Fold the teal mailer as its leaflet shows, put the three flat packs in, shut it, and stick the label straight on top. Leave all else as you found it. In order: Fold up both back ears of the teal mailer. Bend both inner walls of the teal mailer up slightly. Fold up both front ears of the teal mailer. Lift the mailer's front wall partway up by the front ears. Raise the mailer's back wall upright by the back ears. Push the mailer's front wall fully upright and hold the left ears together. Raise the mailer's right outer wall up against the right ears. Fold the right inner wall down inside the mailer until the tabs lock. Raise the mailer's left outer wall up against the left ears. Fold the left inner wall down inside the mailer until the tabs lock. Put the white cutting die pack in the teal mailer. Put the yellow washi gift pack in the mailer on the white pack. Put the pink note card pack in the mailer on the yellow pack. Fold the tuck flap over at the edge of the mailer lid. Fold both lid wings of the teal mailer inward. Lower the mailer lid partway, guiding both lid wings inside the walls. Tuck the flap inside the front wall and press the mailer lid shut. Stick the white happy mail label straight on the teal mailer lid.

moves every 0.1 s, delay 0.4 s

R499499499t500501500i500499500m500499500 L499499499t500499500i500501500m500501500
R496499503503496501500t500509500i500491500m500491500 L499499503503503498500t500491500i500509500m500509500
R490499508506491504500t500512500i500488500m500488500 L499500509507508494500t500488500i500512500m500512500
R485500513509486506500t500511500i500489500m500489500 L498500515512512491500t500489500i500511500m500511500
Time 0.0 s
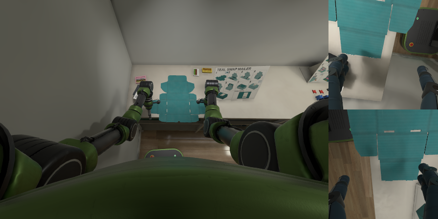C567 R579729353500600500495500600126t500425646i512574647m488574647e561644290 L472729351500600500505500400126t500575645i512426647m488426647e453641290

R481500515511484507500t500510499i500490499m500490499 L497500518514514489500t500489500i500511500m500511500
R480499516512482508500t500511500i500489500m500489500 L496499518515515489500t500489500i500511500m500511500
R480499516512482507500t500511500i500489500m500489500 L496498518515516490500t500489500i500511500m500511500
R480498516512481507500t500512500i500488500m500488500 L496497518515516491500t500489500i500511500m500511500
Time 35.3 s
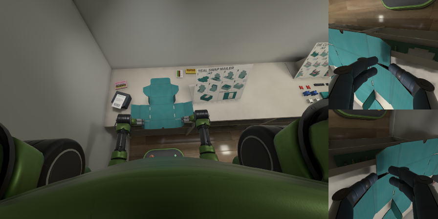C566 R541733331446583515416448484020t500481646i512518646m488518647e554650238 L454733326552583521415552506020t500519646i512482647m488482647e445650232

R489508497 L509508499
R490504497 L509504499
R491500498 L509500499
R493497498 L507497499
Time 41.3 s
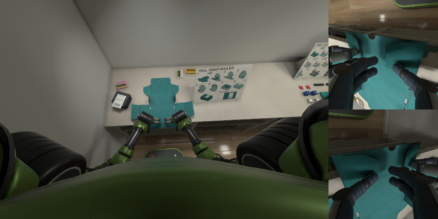C566 R509732328447583515415449484025t500476647i512518646m488518647e561650243 L485732327551583521414551506024t500523647i512482647m488482646e440651238

R516495496521506490500t500506499 L484495494520494512500
R515499498521506490500t500507498 L484499495520494512500t500501500
R515501498520505491500t500507498 L486501497519495511500t500502500
R513504499518504493500t500506498 L487504498517496510500t500503500
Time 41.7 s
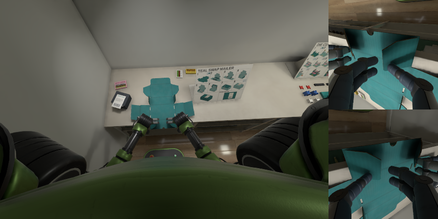C566 R513727328453584528412457481031t500470648i512518646m488518647e566648236 L481727326543584533410543509017t500516645i512482647m488482646e435649231

R511505500516503494500 L489505498514496508500
R509506500513503495500 L490506499512497507500
R508507500511503495500 L492507499511497506500
R506505500508502496500
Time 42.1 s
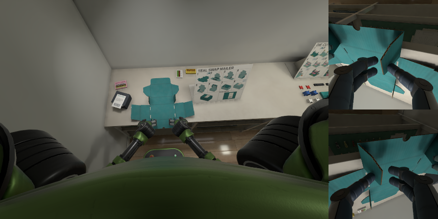C566 R519727328464580549407471478023t500478646i512518646m488518647e573647233 L476726326530579553405529511018t500517645i512482647m488482646e429648228

L497503499
L499501500502500501500
hold
hold
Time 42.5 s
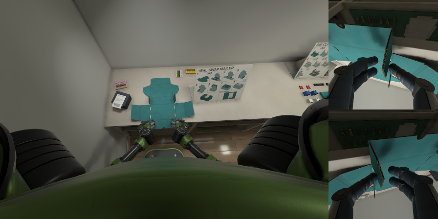C566 R522728328471573561405480478021t500480646i512518646m488518647e575646234 L472728326522573564403520511020t500519645i512482647m488482646e426647229

hold
R504500501 L502500499500499500500
R507500502500499500500t500504500i500496500m500496500 L503500498500498500500t500497500i500505499m500504500
R507500502t500505500i500495500m500495500 L503500498t500496500i500506499
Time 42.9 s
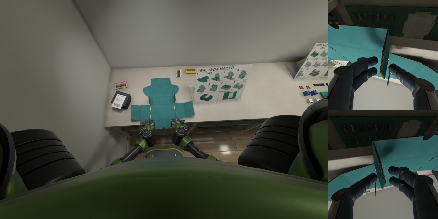C566 R523729328472572563404482478021t500480646i512518646m488518647e575646234 L472729326521572566402518511020t500519645i512482647m488482646e426647229

Rt500505500m500495500 Lt500496500m500505500
Rt500505500i500495500m500495500 L501500499t500496500i500505500m500505500
Rt500505500i500495500m500495500 Lt500496500i500504500m500505500
Rt500505500i500495500m500495500 Lt500496500i500504500m500505500
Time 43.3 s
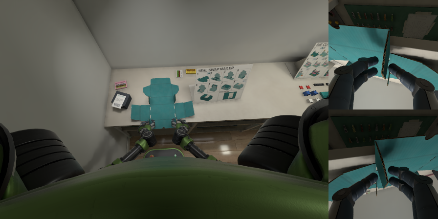C566 R524729329472572563404482477017t500482646i512517647m488517647e575646234 L473729326520572567402518510017t500518645i512484647m488483646e426647230

Rt500505500i500495500m500495500 Lt500496500i500504500m500505500
Rt500505500i500495500m500495500 Lt500496500i500504500m500505500
Rt500501500i500499500m500499500 Lt500495500i500504500m500505500
Rt500510495i500493497m500492496 Lt500496499i500503499m500503499
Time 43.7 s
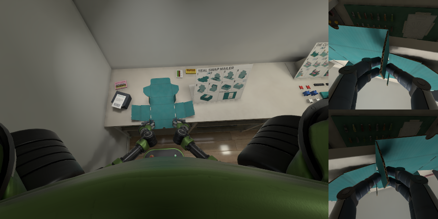C566 R525729329471572563404482477004t500489646i512510647m488510647e575646233 L473729325520572567402518509005t500512645i512490646m488490647e426648230

Rt500519489i500486493m500484492 Lt500487493i500510495m500510495
Rt500525484i500481489m500479488 Lt500478487i500517491m500517490
R500500501499500500500i500482490m500480489 L500500500499500500500t500476485i500518490m500519489
R500500503493500500500t500523486i500481490m500479489 L499500503493500500500i500519490m500520489
R501500506487500499500t500522487 L499500505486500499500t500478487m500520490
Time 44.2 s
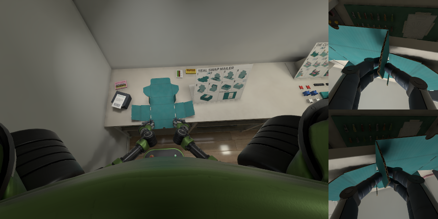C566 R525729329471572563404482477000t500491645i512507647m488508647e575646233 L473729325520572567402518509000t500510646i512493647m488493647e426648230

R501499508482500499500 L498499508481500499500
R501499509479500498500 L498499509479500498500
R500499510478500498500 L498499510478500498500
R499500511477500498500 L499500510478500498500
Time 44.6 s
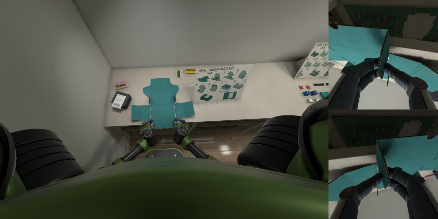C566 R525729329472573562404482477000t500493644i512506646m488507646e574646233 L473729325519573565402518509000t500508644i512494646m488494646e427648230

R499500511477500499500 L499500511477500498500
R499500511477500499500 L499500511477500499500
R499501511477500499500 L499501511477500499500
R499502511477500498500 L499501510477500499500
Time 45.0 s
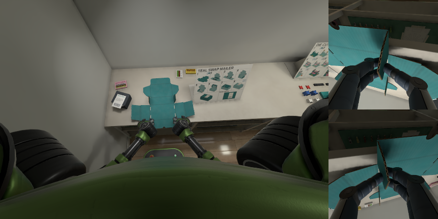C566 R525728332473586543404479482000t500493644i512507646m488507646e566649238 L472728329521586546402522504000t500507644i512493646m488494646e434650234

R499502510477500498500 L499502510477500498500
R499502509478500498500 L499502509478500498500
R500503506483500499500 L500502506484500499500
hold
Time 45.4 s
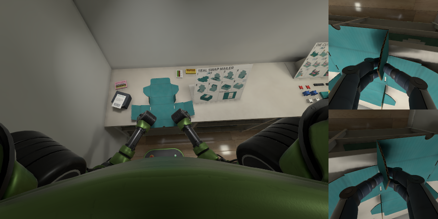C566 R525728335474594521404476488000t500493644i512507646m488507646e558651248 L472728331522594525403523498000t500507644i512493646m488494646e441651244

L500502499495500500500
hold
hold
L500502498t500479488i500520489m500520489
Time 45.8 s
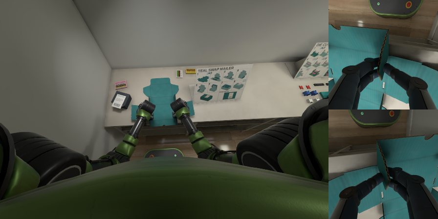C566 R525727337475597501403476492000t500493644i512507646m488507646e553651258 L472728333524597505403524493000t500507644i512493646m488493646e446651253

R500503498
R500504502497500499500t500517491i500484491m500483492 L500504502497500500500t500483492i500516492m500517492
R499506507493500499500t500514493i500486493m500485493 L499506508494500500500t500486493i500514493m500514493
R499509513491500499500t500512495i500487494m500487494 L499509513491500499500t500488495i500513494m500513495
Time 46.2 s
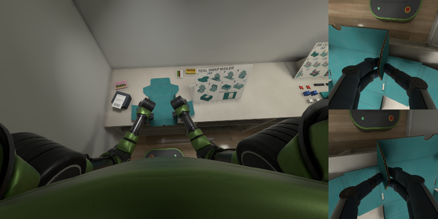C566 R524727337475597499403475493000t500493644i512507646m488507646e553651258 L472728334524597502403524493000t500507644i512493646m488494646e446651254

R499512517491500499500t500511496i500488495m500488495 L498511517491500499500t500490496i500511495m500512495
R499515517t500510496i500489495 L498514518494500500500t500491496m500512495
R499517516499500500500t500508497m500488495 L498516516499500501500t500492497
R499518513504500500500t500507498i500489495 L499518514504500501500t500493497i500511495m500512494
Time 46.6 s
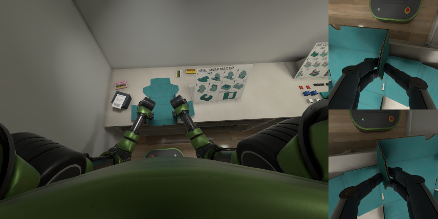C566 R524728339476597496403476494000t500493644i512507646m488508646e551651264 L472728336524597499403524492000t500507644i512493646m488493646e448651260

R499519511508501500500 L499518511508500501500t500494498
R500516507508501500500t500503499i500494498m500494497 L499516508509500501500t500497499i500505498m500506497
R500511504506500500500t500501499i500500501m500501500 Lt500499500i500500501m500499500
Rt500499499i500502500m500502500 Lt500501499i500498500m500498500
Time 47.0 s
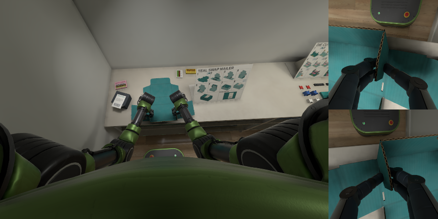C566 R524731344476597490403476495000t500494644i512508646m488509647e549650270 L471731340525597493403524491000t500507644i512493646m488493647e450650266

R500503500502500500500t500498500i500503500m500503500 Lt500502500i500497500m500497500
Rt500496500i500504499m500503500 Lt500504500i500497499m500497500
R500501499t500491501i500508500m500508500 Lt500509501i500492500m500491500
Rt500489501i500510500m500510499 Lt500511501i500490500m500489500
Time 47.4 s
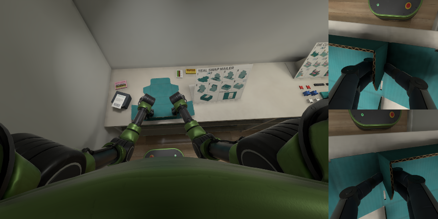C566 R524735347476597497403476494000t500493644i512508646m488509647e549650271 L471735344524597500403524493000t500508644i512492646m488492647e450649267

Rt500490501 Lt500510501
Rt500491501 L500500498t500509501
Rt500492501m500502500 Lt500508502
R500498504500500501500t500493501 L499499504501500499500t500508502
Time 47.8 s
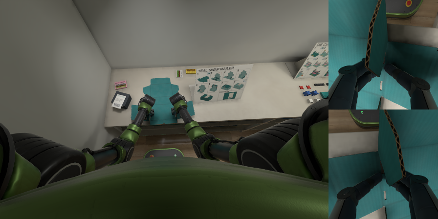C567 R524736347476597498403476493011t500487644i512514646m488515647e549650270 L471736343524597501403524493010t500513644i512486646m488486647e450649266

R501495512501500502500t500493502i500501500 L498495512502500498500i500499500
R501490521502500504500t500494502 L496490521503500496500t500507502
R500487527503500505500 L496487527503500495500
R500486529503500506500t500501500 L495486529504500495500t500501500
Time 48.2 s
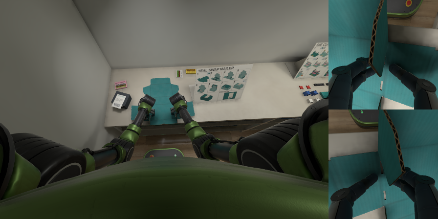C566 R524736347476597499403476493023t500481644i512520646m488521646e549650270 L471736344524597502403524493023t500520644i512480646m488479647e450650266

R500485529503500506500t500503499 L496485529504500495500t500497499
R501487523t500504499 L496488522503500496500t500495499
R501492514502500502500 L498491514
R500496506
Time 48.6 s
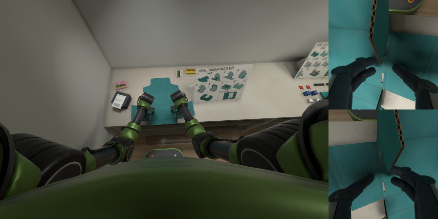C567 R524733354472596500404472493030t500474646i512521646m488521646e548649274 L470733350528596504404528494031t500527646i512479646m488479647e450649270

hold
hold
hold
L500500499
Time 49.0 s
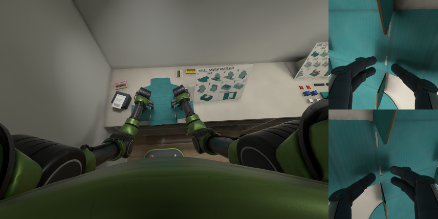C567 R524730361468595502406468492027t500477645i512521646m488521646e548648278 L469730357532595507406532495026t500523646i512479646m488479647e450648273

hold
L500500498
R500499498
hold
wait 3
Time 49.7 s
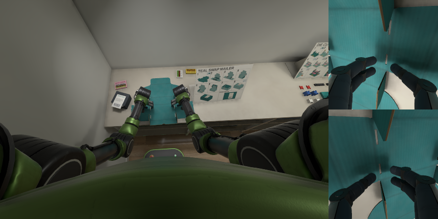C567 R524730361468595503406468492027t500478645i512521646m488521646e548648278 L469730357532594507406532495026t500522645i512479646m488479647e450648273

R499499509 L499499509
R498498519 L498498518
R498498528500499501500 L498498528
R497498532 L498498532
R498498533 L498498533
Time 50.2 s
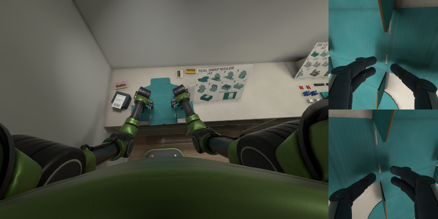C567 R524729361468595503406468492027t500478645i512521646m488521646e548648277 L469730357532594507406532495026t500522645i512479646m488479647e450648273

R498497530 L498497530
R499497521 L498497520
L499497510
hold
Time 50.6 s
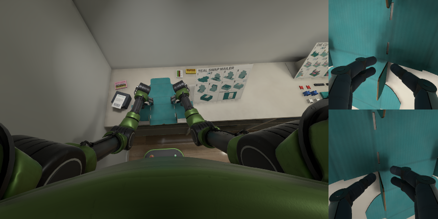C567 R523729371467594502406467491027t500478645i512521646m488521646e546645288 L469729367532594507406533495026t500522645i512479646m488479647e451644283

Rt500504500i500496500m500496500 Lt500496500i500504500m500505500
Lt500495500m500506500
Rt500504500i500495500m500495500 Lt500495500i500504500m500506500
Rt500504500i500495500m500495500 Lt500495500i500504500m500506499
